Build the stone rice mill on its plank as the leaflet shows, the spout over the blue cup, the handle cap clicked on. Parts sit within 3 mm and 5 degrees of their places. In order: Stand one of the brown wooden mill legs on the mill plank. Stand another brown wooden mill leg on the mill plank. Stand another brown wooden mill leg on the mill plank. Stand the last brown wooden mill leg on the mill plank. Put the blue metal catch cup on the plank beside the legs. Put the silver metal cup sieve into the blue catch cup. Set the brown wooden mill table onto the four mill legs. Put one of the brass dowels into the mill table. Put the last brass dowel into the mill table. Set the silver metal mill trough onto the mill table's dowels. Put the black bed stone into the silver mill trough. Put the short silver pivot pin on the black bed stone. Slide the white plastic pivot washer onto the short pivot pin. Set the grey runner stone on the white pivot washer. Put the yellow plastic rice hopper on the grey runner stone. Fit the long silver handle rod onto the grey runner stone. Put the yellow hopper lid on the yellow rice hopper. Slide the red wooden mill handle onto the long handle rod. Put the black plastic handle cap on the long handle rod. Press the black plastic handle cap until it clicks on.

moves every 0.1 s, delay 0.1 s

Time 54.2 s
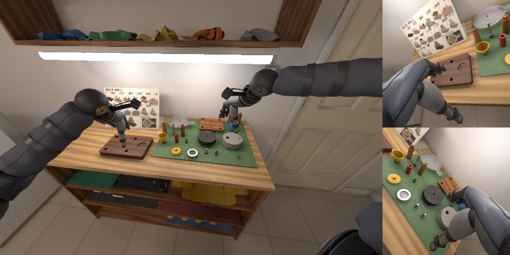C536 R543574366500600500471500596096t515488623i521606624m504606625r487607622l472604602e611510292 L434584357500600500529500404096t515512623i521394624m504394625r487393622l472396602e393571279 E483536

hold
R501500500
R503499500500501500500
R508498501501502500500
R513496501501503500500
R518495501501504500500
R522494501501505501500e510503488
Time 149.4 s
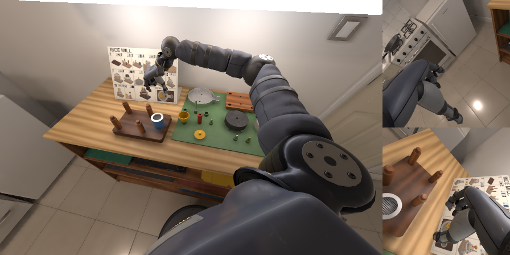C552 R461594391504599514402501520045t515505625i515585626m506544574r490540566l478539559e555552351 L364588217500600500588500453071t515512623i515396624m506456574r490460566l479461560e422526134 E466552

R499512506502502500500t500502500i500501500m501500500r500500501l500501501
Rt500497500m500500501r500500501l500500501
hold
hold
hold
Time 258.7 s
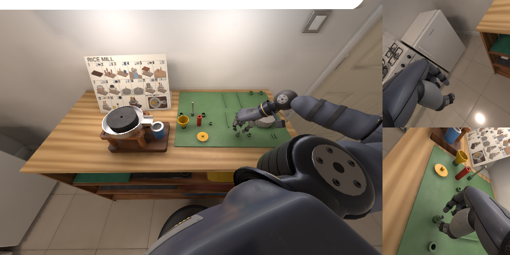C552 R563626347500600500403500526011t515528624i515565625m506544574r490540566l478539560e628559279 L364588217500600501588500453010t515471624i515436626m507456574r490460566l479460560e410592149 E466552

hold
hold
Rt500504500i500497500
Rt500505500i500496500
Ri500496500
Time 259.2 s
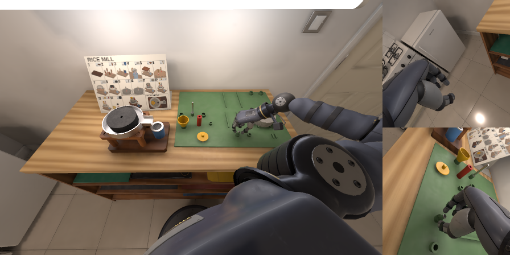C552 R563627347500600500404500526007t515531624i515563625m506544574r490540566l478539560e628559280 L364588217500600501588500453010t515471624i515436626m507456574r490460566l479460560e410592149 E466552

Rt500504500i500496500
Rt500503500i500496500
Rt500503500i501495500
Rt500504500i501495500
Rt500500499i500499500
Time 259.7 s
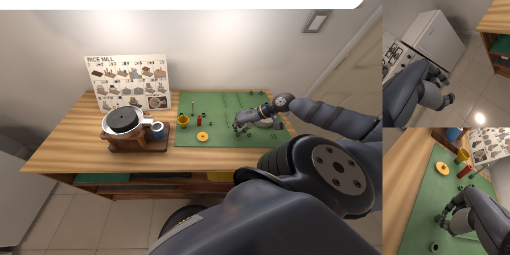C552 R563627347500600500404500526000t515535625i516557626m506544574r490540566l478539560e628559279 L364588217500600501588500453010t515471624i515436626m507456574r490460566l479460560e410592149 E466552

Rt500505498i500495498m500500499r500500499l501500499
Rt501510497i501491496m500500497r500500497l501500497
Rt501513496i502488495
Ri502489496m500500497r500500497l501500497
Rm500500497r500500497l501500497
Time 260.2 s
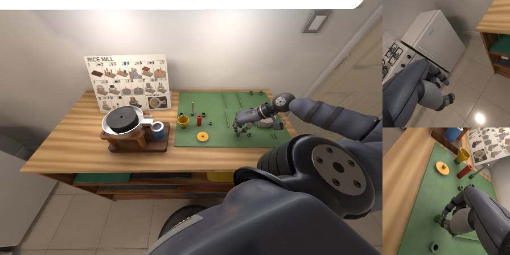C552 R563627347500600500404500526000t515537624i516556625m506544571r490540563l479539556e628559279 L364588217500600501588500453010t515471624i515436626m507456574r490460566l479460560e410592149 E466552

Rm500500497
Rm500500497r500500497l500500498
R500498500m500500497l500500498
R500490500m500500497r500501497l500500498
R498480499
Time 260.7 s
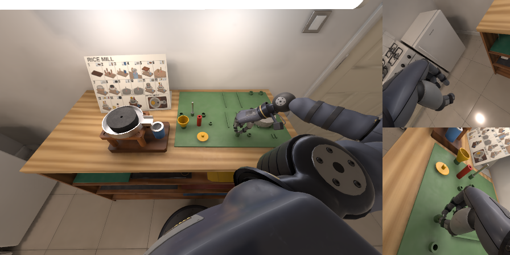C552 R563625347500600500404500526000t515537624i516556625m506544566r490540559l479539553e628559279 L364588217500600501588500453010t515471624i515436626m507456574r490460566l479460560e410592149 E466552

R487471499t502511497m500500497r500501498l500501499e500500501
R475466500e499500510
R462469500500500501500
R454476500t502511496m500501499r499501499l500501499
R449481500
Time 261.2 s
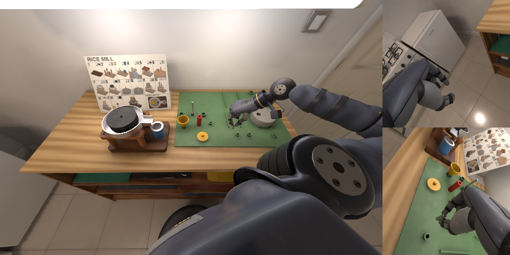C552 R548610347499600500404499526000t515537624i516557625m507544564r490541557l478540552e627557287 L364588217500600501588500453010t515471624i515436626m507456574r490460566l479460560e410592149 E466552

R447484499
R447485499r500502499l500501499
R447486499500500501500
R447486499
R447486498
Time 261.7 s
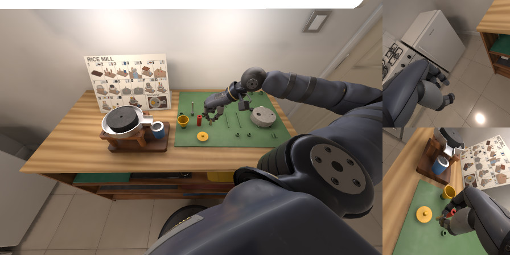C552 R517601346499600500403499526000t515537624i516557625m507545563r490543556l478542550e617552312 L364588217500600501588500453010t515471624i515436626m507456574r490460566l479460560e410592149 E466552

R447486498
R447486499e462487543
R447486499501501502500e457485540
R448485500e454485536
R448486499500500501500e453484532
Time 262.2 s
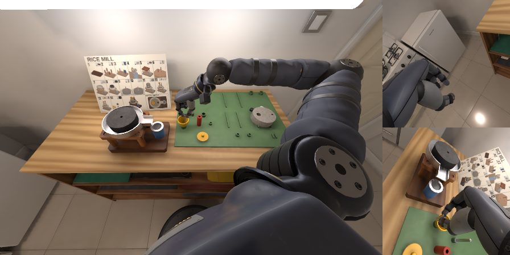C552 R491595346498600501404498527000t515537624i516557625m507545563r490543556l478542550e596546335 L364589217500600501588500453010t515471624i515436626m507456574r490460566l479460560e410592149 E466552

R447486499e450486529
R447486499e449487524
R447485498e448486519
R448486499501500501500
R448485499
